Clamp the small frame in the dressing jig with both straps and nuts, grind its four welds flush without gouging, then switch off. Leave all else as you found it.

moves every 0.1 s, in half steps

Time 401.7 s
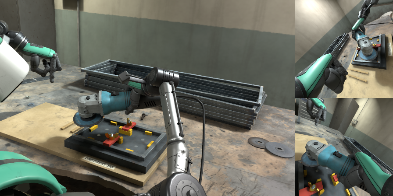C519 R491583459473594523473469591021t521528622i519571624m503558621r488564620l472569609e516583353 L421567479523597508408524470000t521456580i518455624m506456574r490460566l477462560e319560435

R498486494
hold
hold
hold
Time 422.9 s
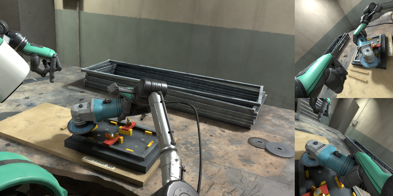C519 R485591461476593527473467590021t522528622i520571624m504558622r488564620l473568609e516588352 L421567479523597508408524470000t521456580i518455624m506456574r490460566l477462560e319560436

hold
R503488492501500502500
R502490493502498499500
R502490493502498499500
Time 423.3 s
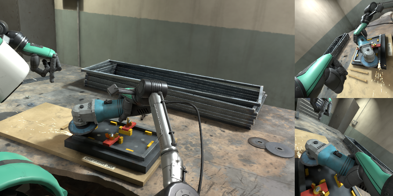C519 R486590461479594528472467590021t523529622i520571624m504558622r488564620l473568609e516588351 L421567479523597508408524470000t521456580i518455624m506456574r490460566l477462560e319560436

R500490494502500499500
R503490495
hold
hold
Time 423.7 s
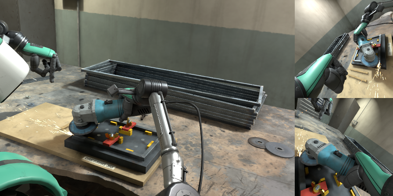C519 R487590460480594528472467590020t524529622i520571624m504558622r488564620l473568609e516588351 L421567479523597508408524470000t521456580i518455624m506456574r490460566l477462560e319560436

hold
hold
hold
hold
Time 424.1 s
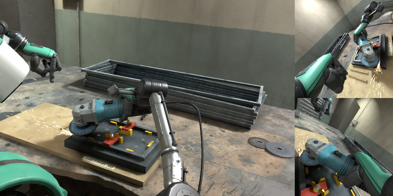C519 R487590460480594528472467590020t524529622i520571624m504558622r488564620l473568609e516588351 L421567479523597508408524470000t521456580i518455624m506456574r490460566l477462560e319560436

Rt500534485l501499500
hold
hold
hold
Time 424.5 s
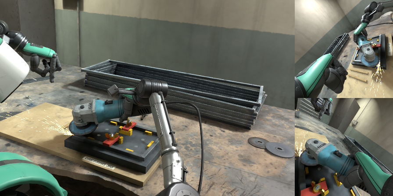C519 R487590460480594528472467590020t524529622i520571624m504558622r488564620l474568609e516588351 L421567479523597508408524470000t521456580i518455624m506456574r490460566l477462560e319560436

hold
hold
R500490497
R503490497502500499500
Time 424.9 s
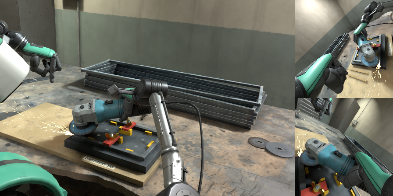C519 R487590460480594528472467590020t524529622i520571624m504558622r488564620l474568609e516588351 L421567479523597508408524470000t521456580i518455624m506456574r490460566l477462560e319560436

R504490499
R504490499e505492496
R504492499
R506490500l502498500
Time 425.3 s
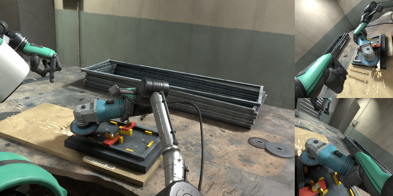C519 R488590461481594528471467590020t524529622i520571624m504558622r488564620l474568609e517587351 L421567479523597508408524470000t521456580i518455624m506456574r490460566l477462560e319560436

hold
R500490500
hold
Rt499534485l500499500
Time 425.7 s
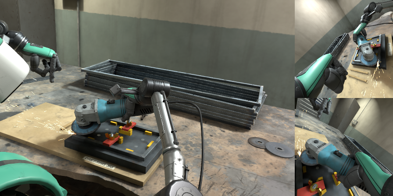C519 R489590461481594528472467590020t524529622i520571624m504558622r488564620l475568609e517587351 L421567479523597508408524470000t521456580i518455624m506456574r490460566l477462560e319560436

hold
hold
hold
hold
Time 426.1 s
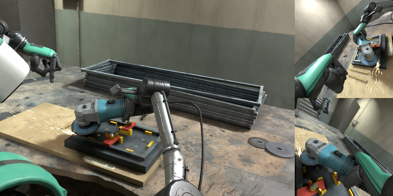C519 R489590461481594528472467590020t524529622i520571624m504558622r488564620l474568609e517587351 L421567479523597508408524470000t521456580i518455624m506456574r490460566l477462560e319560436

hold
hold
hold
hold
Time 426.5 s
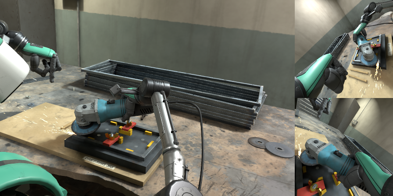C519 R489590461481594528472467590020t524529622i520571624m504558622r488564620l474568609e517587351 L421567479523597508408524470000t521456580i518455624m506456574r490460566l477462560e319560436

hold
hold
hold
R496490495
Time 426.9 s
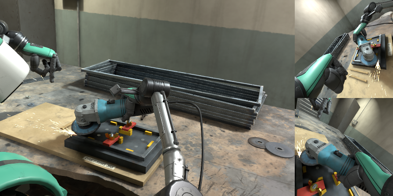C519 R489590461481594528472467590020t524529622i520571624m504558622r488564620l474568609e517587351 L421567479523597508408524470000t521456580i518455624m506456574r490460566l477462560e319560436

hold
R495492494
R495492494
R495492494
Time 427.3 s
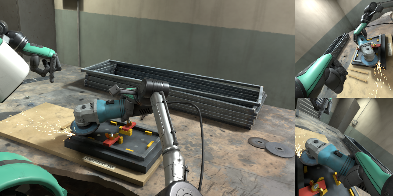C519 R488591460481594528472467590020t524529622i520571624m504558622r488564620l474568609e517587351 L421567479523597508408524470000t521456580i518455624m506456574r490460566l477462560e319560436

R495490494
hold
hold
hold
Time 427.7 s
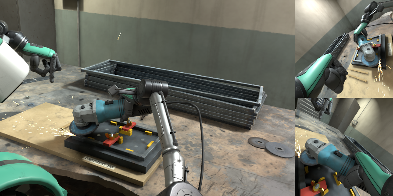C519 R487590460481594528472467590020t524529622i520571624m504558622r488564620l474568609e517587350 L421567479523597508408524470000t521456580i518455624m506456574r490460566l477462560e319560436

hold
hold
hold
hold
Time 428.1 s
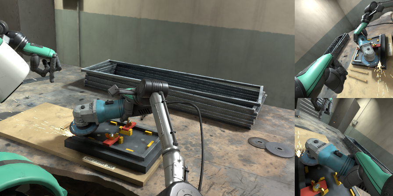C519 R487590460481594528472467590020t524529622i520571624m504558622r488564620l474568609e517587350 L421567479523597508408524470000t521456580i518455624m506456574r490460566l477462560e319560436

hold
hold
hold
hold
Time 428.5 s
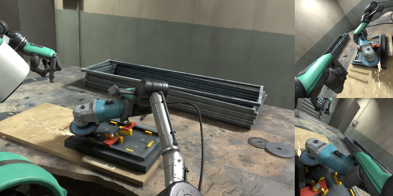C519 R487590460481594528472467590020t524529622i520571624m504558622r488564620l474568609e517587350 L421567479523597508408524470000t521456580i518455624m506456574r490460566l477462560e319560436

R500490497
R503490500
hold
R503490500
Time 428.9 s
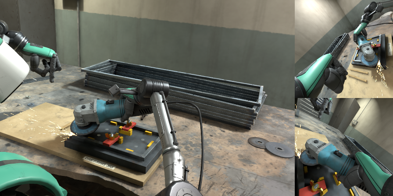C519 R488590460481594528471467590020t524529622i520571624m504558622r488564620l474568609e517587351 L421567479523597508408524470000t521456580i518455624m506456574r490460566l477462560e319560436

R503492500
R503490500
R502490499
R500494497503500497500
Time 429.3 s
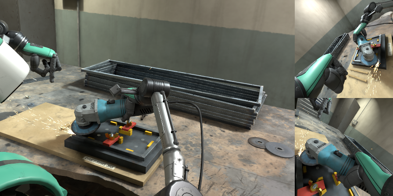C519 R489590461481594528471467590020t524529622i520571624m504558622r488564620l474568609e517587351 L421567479523597508408524470000t521456580i518455624m506456574r490460566l477462560e319560436

Rt498533486
hold
hold
hold
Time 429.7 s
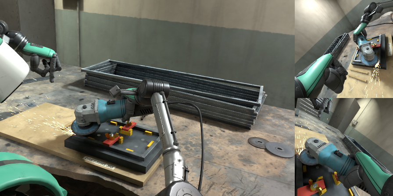C519 R489591461482594529471467590020t523529622i520571624m504558622r488564620l474568609e517587351 L421567479523597508408524470000t521456580i518455624m506456574r490460566l477462560e319560436

hold
hold
hold
hold
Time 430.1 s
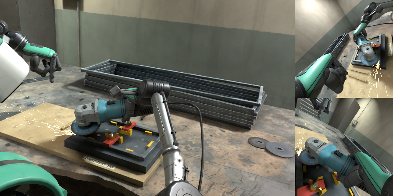C519 R489591461482594529471467590020t523529622i520571624m504558622r488564620l474568609e517587351 L421567479523597508408524470000t521456580i518455624m506456574r490460566l477462560e319560436

R497492497
R496492495
R495492494
R495490494
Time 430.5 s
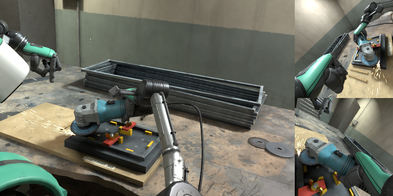C519 R488591461482594529471467590020t523529622i520571624m504558622r488564620l474568609e517587351 L421567479523597508408524470000t521456580i518455624m506456574r490460566l477462560e319560436

R493490495
hold
R496492495
hold
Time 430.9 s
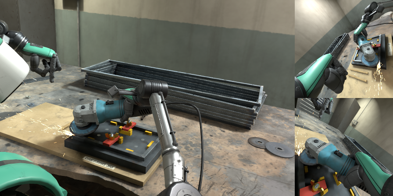C519 R487591460482594529471467590020t523529622i520571624m504558622r488564620l474568609e517587350 L421567479523597508408524470000t521456580i518455624m506456574r490460566l477462560e319560436

R497490497
R496490498500500503500
R494488500500500506500
R494486500501500507500
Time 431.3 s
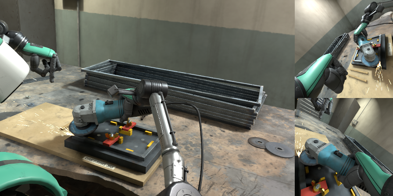C519 R487591460480594528472467590020t523529622i520571624m504558622r488564620l474568609e517587351 L421567479523597508408524470000t521456580i518455624m506456574r490460566l477462560e319560436

R496480501501500507500l499499500
R497476500499500508500
R499470498
R506466492
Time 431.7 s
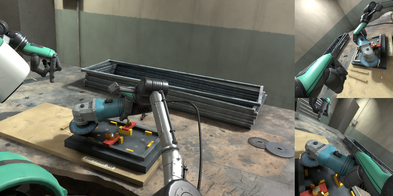C519 R486589461478594527473467590021t522528622i520571624m504558622r488564620l474569609e516587352 L421567479523597508408524470000t521456580i518455624m506456574r490460566l477462560e319560436

R515462487
R522462486
R521460487499498508500
R513468491
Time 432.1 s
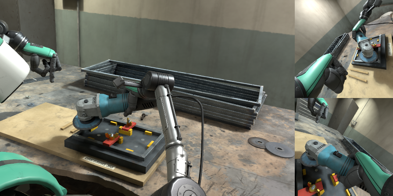C519 R490584459478594528473467590021t522528622i520571624m504558622r488564620l474569609e517585351 L421567479523597508408524470000t521456580i518455624m506456574r490460566l477462560e319560436

hold
hold
hold
hold
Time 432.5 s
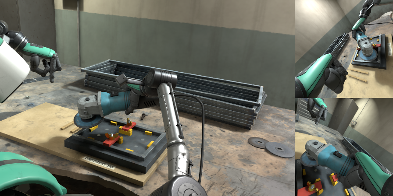C519 R491583459477593527473467590021t522528622i520571624m504558622r488564620l474569609e517584351 L421567479523597508408524470000t521456580i518455624m506456574r490460566l477462560e319560436

R499488496499500508500
hold
hold
R499486496t501534485l499498500
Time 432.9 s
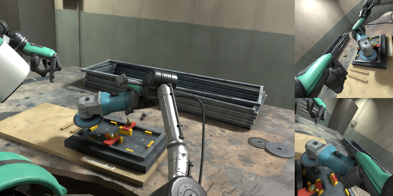C519 R491583459476593527473467590021t522528622i520571624m504558622r488564620l474569609e517584351 L421567479523597508408524470000t521456580i518455624m506456574r490460566l477462560e319560436

R499486496498498507500
hold
hold
hold
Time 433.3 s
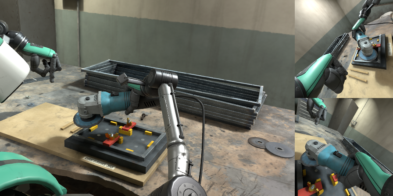C519 R491583459475593526473467591021t522529622i520571624m504558622r488564620l473568609e517584352 L421567479523597508408524470000t521456580i518455624m506456574r490460566l477462560e319560436

hold
hold
hold
hold
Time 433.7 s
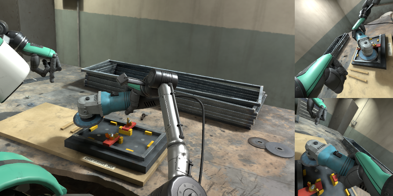C519 R491583459475593526473467590021t522529622i520571624m504558622r488564620l473568609e517584352 L421567479523597508408524470000t521456580i518455624m506456574r490460566l477462560e319560436

hold
hold
hold
hold
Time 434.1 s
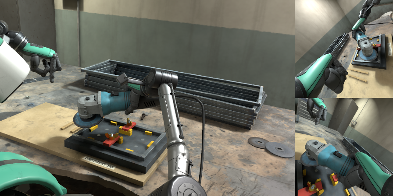C519 R491583459475593526473467590021t522529622i520571624m504558622r488564620l473568609e517584352 L421567479523597508408524470000t521456580i518455624m506456574r490460566l477462560e319560436

hold
hold
hold
hold
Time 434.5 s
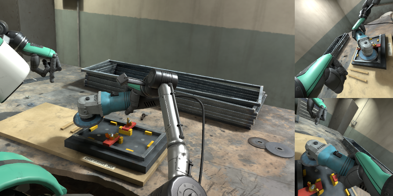C519 R491583459475593526473467591021t522529622i520571624m504558622r488564620l473568609e517584352 L421567479523597508408524470000t521456580i518455624m506456574r490460566l477462560e319560436

Rt502534485l501499500
hold
hold
hold
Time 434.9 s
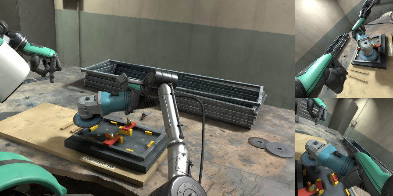C519 R491583459475593526473467591021t522529622i520571624m504558622r488564620l474569609e517584352 L421567479523597508408524470000t521456580i518455624m506456574r490460566l477462560e319560436

hold
hold
hold
hold
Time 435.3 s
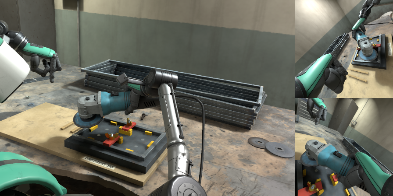C519 R491583459475593526473467591021t522529622i520571624m504558622r488564620l474569609e517584352 L421567479523597508408524470000t521456580i518455624m506456574r490460566l477462560e319560436

hold
hold
hold
hold
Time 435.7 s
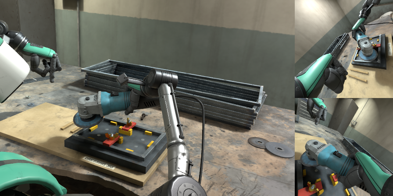C519 R491583459475593526473467591021t522529622i520571624m504558622r488564620l474569609e517584352 L421567479523597508408524470000t521456580i518455624m506456574r490460566l477462560e319560436

Rt502534485l499498500
hold
hold
hold
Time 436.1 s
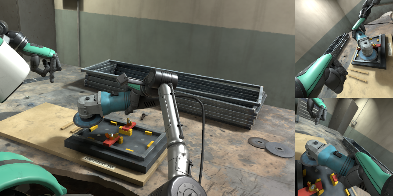C519 R491583459475593526473467591021t522529622i520571624m504558622r488564620l473568609e517584352 L421567479523597508408524470000t521456580i518455624m506456574r490460566l477462560e319560436

hold
hold
hold
hold
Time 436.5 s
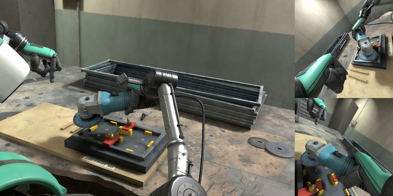C519 R491583459475593526473467591021t522529622i520571624m504558622r488564620l473568609e517584352 L421567479523597508408524470000t521456580i518455624m506456574r490460566l477462560e319560436

hold
hold
hold
hold
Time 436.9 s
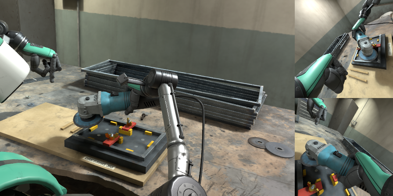C519 R491583459475593526473467591021t522529622i520571624m504558622r488564620l473568609e517584352 L421567479523597508408524470000t521456580i518455624m506456574r490460566l477462560e319560436

hold
hold
hold
hold
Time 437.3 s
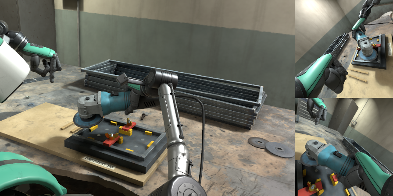C519 R491583459475593526473467591021t522529622i520571624m504558622r488564620l473568609e517584352 L421567479523597508408524470000t521456580i518455624m506456574r490460566l477462560e319560436

hold
hold
hold
hold
